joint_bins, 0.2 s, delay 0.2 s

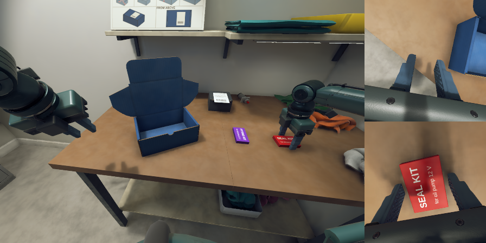R joints 114 73 -120 90 90 -87 119, 435 -492 17, -4 -14 -99, -97 23 1, 68. L joints 133 59 -113 127 93 -75 81, 427 211 161, 45 -6 -89, 21 -96 17, 30. Torso joints 250. Base. Head -9 36. Camera 116 -13 393, 80 -12 -59, -15 -99 0

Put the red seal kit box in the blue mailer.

128 128 128 128 128 128 128 144 128 128 128 128 128 128 128 70 128 128 128 128 128 128
